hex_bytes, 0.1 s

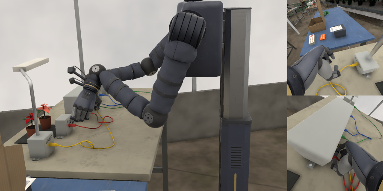R -315 544 1646, -26 96 -10, 12 14 98, 1, tips 18 35 106, 20 56 108, 6 45 62, -10 43 56, -22 42 51. L -297 436 1235, -43 90 1, 1 0 100, 13, tips 17 -28 106, 17 -67 108, 7 -44 74, -10 -40 66, -21 -40 59. Base. Camera 571, -1 27 96, 100 4 0

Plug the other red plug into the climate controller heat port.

800800800800800800FFF80382C7E280C7E67E48007F6811800800800800800800800800800800800800DF0800800800800800800800800800800800800800800800800800800
